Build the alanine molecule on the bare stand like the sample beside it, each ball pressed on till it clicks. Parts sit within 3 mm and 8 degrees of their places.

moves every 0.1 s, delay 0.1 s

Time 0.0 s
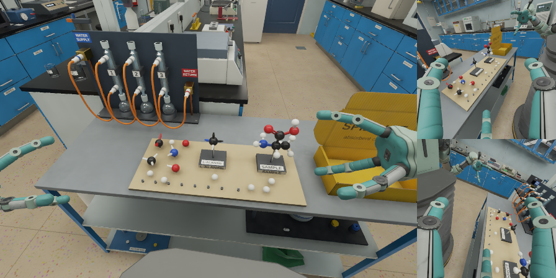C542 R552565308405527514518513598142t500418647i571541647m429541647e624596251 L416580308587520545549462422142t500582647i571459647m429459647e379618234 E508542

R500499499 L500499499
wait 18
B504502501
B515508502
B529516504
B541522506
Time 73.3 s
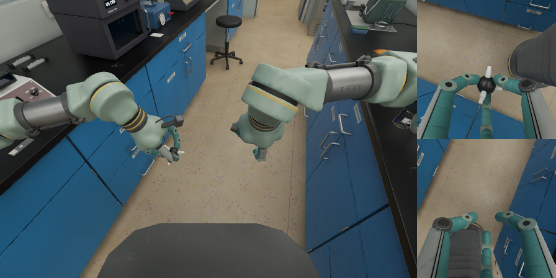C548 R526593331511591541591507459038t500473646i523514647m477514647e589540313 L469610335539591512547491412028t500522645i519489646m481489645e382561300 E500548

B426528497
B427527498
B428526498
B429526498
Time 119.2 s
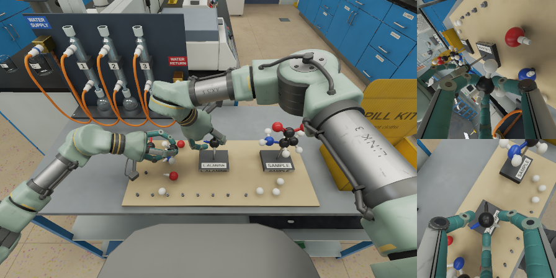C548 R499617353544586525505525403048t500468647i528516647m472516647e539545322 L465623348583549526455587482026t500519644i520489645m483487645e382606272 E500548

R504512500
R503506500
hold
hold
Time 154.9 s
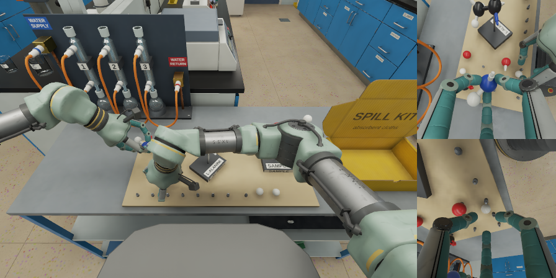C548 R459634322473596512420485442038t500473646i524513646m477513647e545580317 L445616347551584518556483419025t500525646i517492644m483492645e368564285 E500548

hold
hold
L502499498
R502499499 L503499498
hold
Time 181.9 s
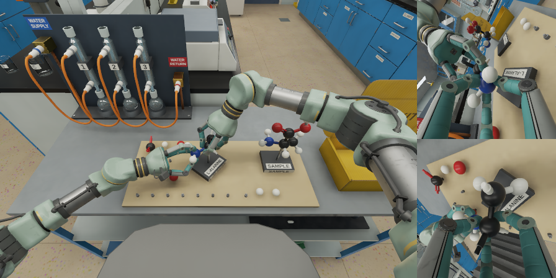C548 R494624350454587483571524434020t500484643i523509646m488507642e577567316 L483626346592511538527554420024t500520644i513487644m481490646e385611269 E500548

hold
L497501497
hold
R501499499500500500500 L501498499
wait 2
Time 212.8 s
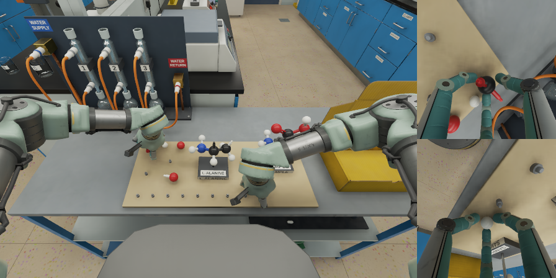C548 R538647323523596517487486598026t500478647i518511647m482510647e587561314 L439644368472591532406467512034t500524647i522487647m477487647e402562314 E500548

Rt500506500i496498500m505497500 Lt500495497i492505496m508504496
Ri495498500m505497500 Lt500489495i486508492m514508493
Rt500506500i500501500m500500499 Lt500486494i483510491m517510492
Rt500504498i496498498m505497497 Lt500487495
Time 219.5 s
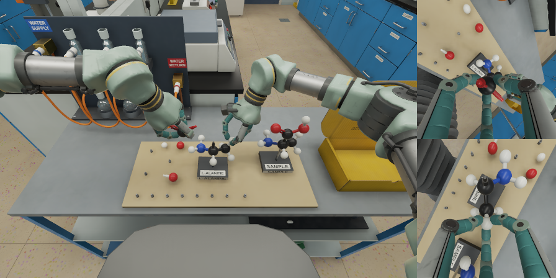C548 R516620357467593482503520598015t500485645i514508645m486507646e583558315 L477597345532591527515467593028t500522646i519490646m480489646e391533308 E500548

R501497499
R501497499500500501500
Rt500525485i469482476m533482474
Rt500520489i474485482m529485480
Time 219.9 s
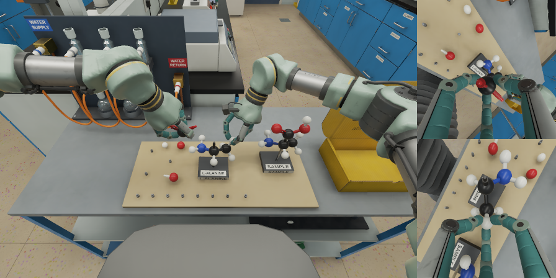C548 R517619356467593482503520598015t500485645i514508645m486507646e584558315 L477597345532591527514467593028t500522646i519490646m480489646e392533307 E500548

Rt500523487i471483479m531483477
Rt500526484i468481475m534481473
Rt500514493i482490490m519489489
Rt500500499i499500500m501500500
Rt500499500i501501500m499501500
Rt500498500i502501500m498501500
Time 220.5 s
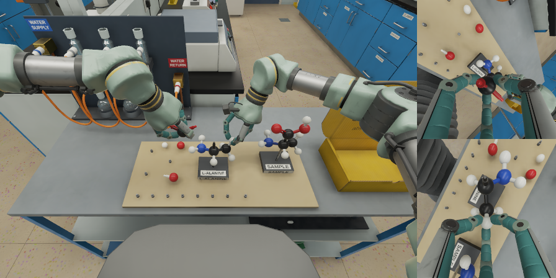C548 R517619356467592482503520598019t500483646i515509647m484508647e584558315 L477597345532591527514467593028t500522646i519490646m480489646e392533307 E500548

Rt500497500i502502499m498502499
Rt500494500i504503499m495504499
Ri504502500
hold
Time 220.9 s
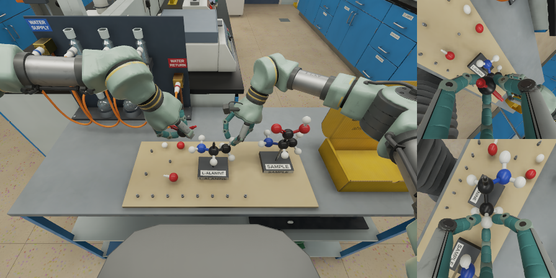C548 R517619356467592482503520598025t500479646i518511646m482510647e584558315 L477597345532591527514467593028t500522646i519490646m480489646e392533307 E500548

hold
hold
R501496499 L504499499
R503491500 L510499500
R505484502 L522500501501499499500
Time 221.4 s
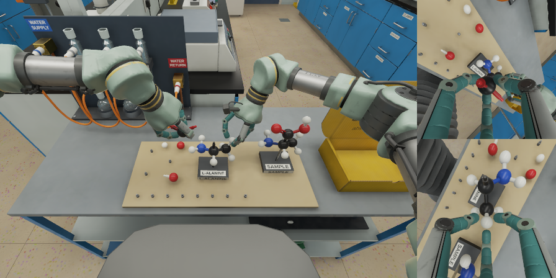C548 R517619356467592482503520598032t500476646i520512646m478512646e584558315 L477597345532591527514467593028t500522646i519490646m480489646e392533307 E500548

R509476503 L535501502502499499500
R509474504 L545503503503498498500
R509475503 L548505504
R506483502 L543509503502498498500t500486494i486510493
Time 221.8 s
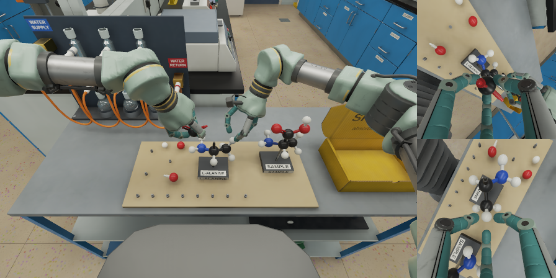C548 R519612358467592482503520598032t500476646i520512646m478512646e585554315 L487598346533590529513466593028t500522646i519490646m480489646e400534312 E500548

L532514502
R501496499 L520516501
L509515500
L502510499501500500500
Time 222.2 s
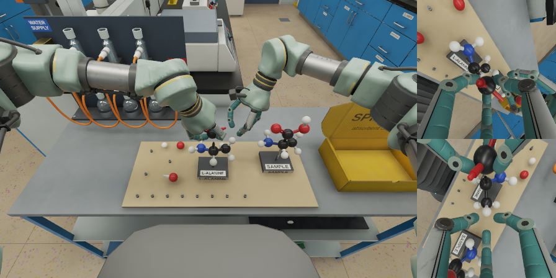C548 R520609358466592482503520598032t500476646i520512646m478512646e585551315 L499603347533589530511464593028t500522646i519490646m480489646e411538317 E500548

hold
hold
L500499499
hold
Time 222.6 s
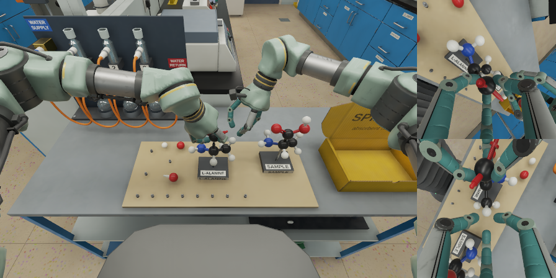C548 R521608358467592482503520598032t500476646i520512646m478512646e586551315 L500605347533589531511464592028t500522646i519490646m480489646e412540318 E500548

hold
Lt500483491i482513489m519512489
Lt500472483i469520477m531519477
Lt500466477i462523467m538523467
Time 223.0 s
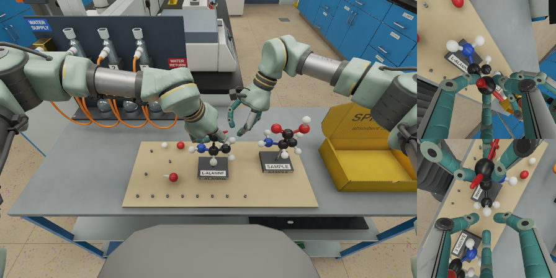C548 R521608358467592482503520598032t500476646i520512646m478512646e586551314 L500605347533589531511464592028t500522645i519490646m480489645e412540318 E500548

hold
Li463524468
hold
hold
hold
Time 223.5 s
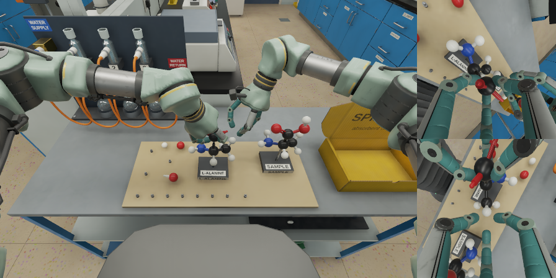C548 R521609358467592482503520598032t500476646i520512646m478512646e586551315 L500605347533589531511464592026t500520645i518489645m481489645e412540318 E500548

hold
L499499498
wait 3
L499499499
L499501500499501500500
L499503500498502500500
L499505500498503500500
L499505500
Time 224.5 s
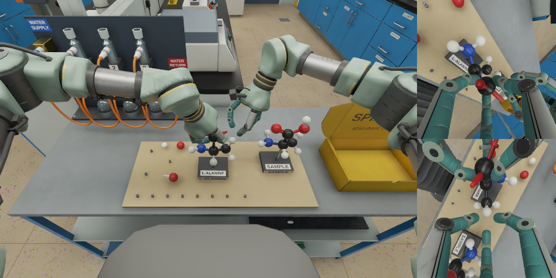C548 R521608358467592482503520598032t500476646i520512646m478512646e586551315 L499606347534589530512465593026t500520645i518489645m481489645e411540318 E500548

L499506500499502500500
L500506499
L500507499e502503501
L500506498
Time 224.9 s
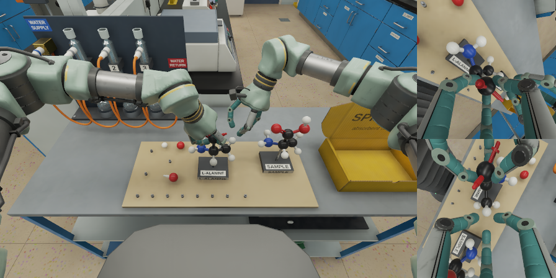C548 R521609358467592482503520598032t500476646i520512646m478512646e586551315 L499608347534590528514466593026t500520645i518489645m481489645e411542318 E500548

L499506499
L499506499
L499506499
L499498499
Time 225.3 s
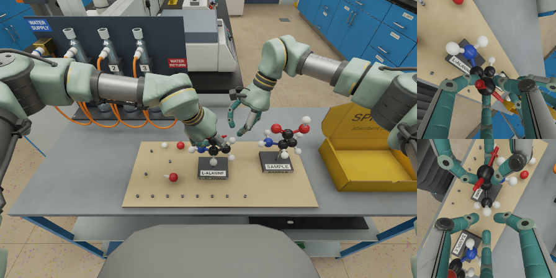C548 R521609358467592482503520598032t500476646i520512646m478512646e586551315 L499610348535590528514466593026t500520644i518489645m481489645e411542318 E500548

hold
hold
hold
hold
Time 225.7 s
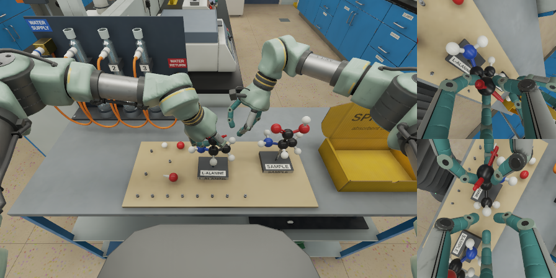C548 R521609358467592482503520598032t500476646i520512646m478512646e585551315 L499610348534590527514466593026t500520644i518489645m481489645e411542318 E500548

hold
L499501499
L499503499
L499505499500499500500
L499507499
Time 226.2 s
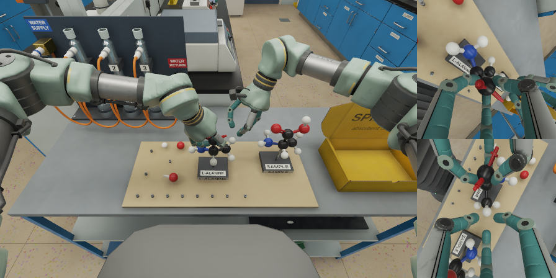C548 R521609358467592482503520598032t500476646i520512646m478512646e586551315 L499610348535590528514466593026t500520644i518489645m481489645e411543318 E500548

L499509499
L499511499
L499513499
L499514499t500468480i462522467m539522468
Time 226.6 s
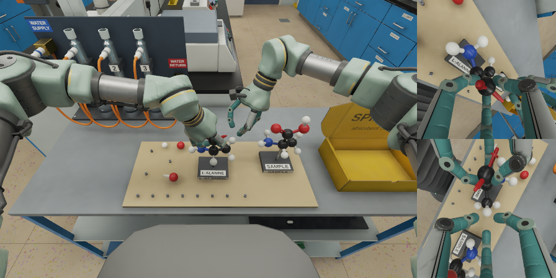C548 R521608359467592482503520598032t500476646i520512646m478512646e586551315 L499611348535589529514465593026t500520644i518490645m481489645e411543319 E500548

L499514499
L499514499
hold
hold
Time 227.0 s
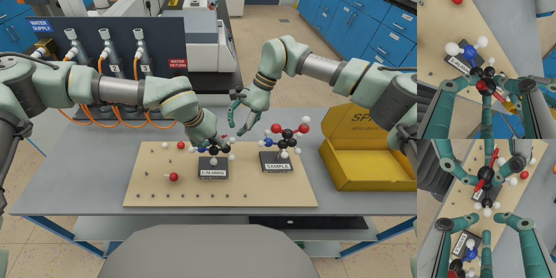C548 R521609359467593482503520598032t500476646i520512646m478512646e586551316 L500611349535589529514464592026t500521644i517490644m481490644e411544319 E500548

L499515499
L499517499
hold
hold
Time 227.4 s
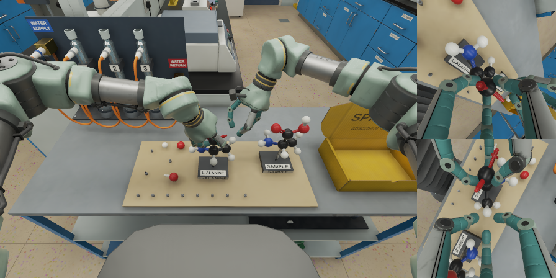C548 R521609359467593482503520598032t500476646i520512646m478512646e585551316 L500611349535589529514464592026t500521644i516489644m480490644e411544319 E500548

hold
L499513499
L499509499
L499505499
L499501499
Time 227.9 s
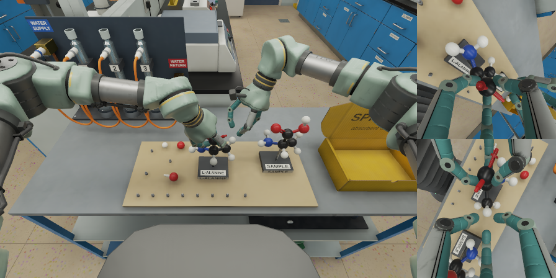C548 R521609359467592482503520598032t500476646i520512646m478512646e585551316 L499611349535589529514464592026t500521644i516489644m480490645e411544319 E500548

L499498499
L500496499499500501500
L499496499
L499496499
